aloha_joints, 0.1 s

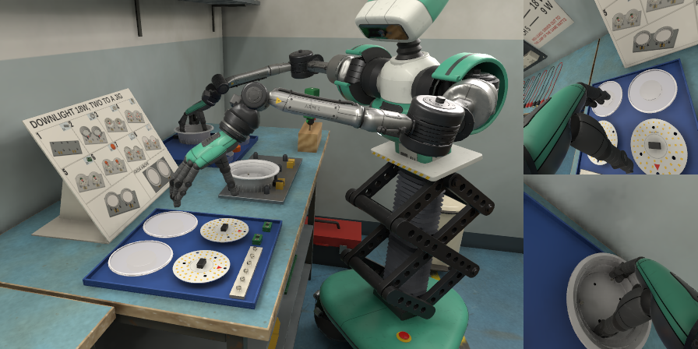R joints 124 81 -122 80 -112 48 -133, 568 -600 819, 2 -1 -100, 81 -59 2, 81, tips 9 1 126, 21 98 126, 4 97 126, -10 40 66, -22 39 59. L joints 99 33 -76 67 65 -66 28, 727 173 901, -1 0 -100, -99 13 0, 96, tips 15 12 123, 21 -106 124, 4 -106 125, -13 -107 122, -28 -104 102. Torso joints 158. Base. Camera 906 897 1229, -36 -86 -36, -92 38 0
[1.723, 0.573, -1.321, 1.173, 1.138, -1.149, 0.485, 1.00, 0.015, 0.012, 0.123, 0.021, -0.106, 0.124, 0.004, -0.106, 0.125, -0.013, -0.107, 0.122, -0.028, -0.104, 0.102, 2.156, 1.407, -2.129, 1.389, -1.951, 0.845, -2.328, 0.84, 0.009, 0.001, 0.126, 0.021, 0.098, 0.126, 0.004, 0.097, 0.126, -0.010, 0.040, 0.066, -0.022, 0.039, 0.059, 0.158, 0.000, 0.000, 0.000]

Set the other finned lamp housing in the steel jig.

[1.724, 0.571, -1.321, 1.171, 1.138, -1.150, 0.485, 1.00, 0.015, 0.012, 0.123, 0.021, -0.106, 0.124, 0.004, -0.106, 0.125, -0.013, -0.107, 0.122, -0.028, -0.104, 0.102, 2.152, 1.402, -2.131, 1.380, -1.935, 0.847, -2.338, 1.00, 0.011, -0.032, 0.112, 0.021, 0.103, 0.125, 0.002, 0.118, 0.122, -0.010, 0.040, 0.067, -0.021, 0.039, 0.059, 0.157, 0.000, 0.000, 0.000]
